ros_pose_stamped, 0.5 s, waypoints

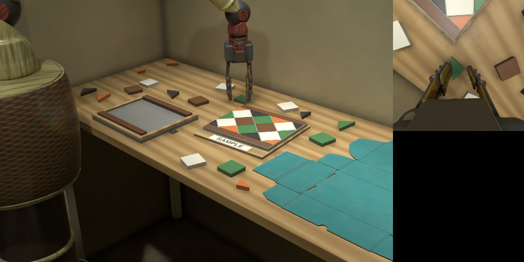R 749 -105 29, 0 0 -100, -89 47 -1, 48. Base. Camera -207 -1513 709, 44 79 -43, 86 -50 -5
pose: {position: {x: 0.7495, y: -0.1047, z: 0.0290}, orientation: {x: -0.517, y: 0.856, z: -0.002, w: 0.001}}
gripper: {position: 0.0479}
base: {forward: 0.0000, left: 0.0000, turn_left: 0.000}

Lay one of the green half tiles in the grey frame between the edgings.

pose: {position: {x: 0.7496, y: -0.1048, z: 0.0286}, orientation: {x: -0.516, y: 0.857, z: -0.001, w: 0.000}}
gripper: {position: 0.0264}
base: {forward: 0.0001, left: 0.0000, turn_left: 0.000}
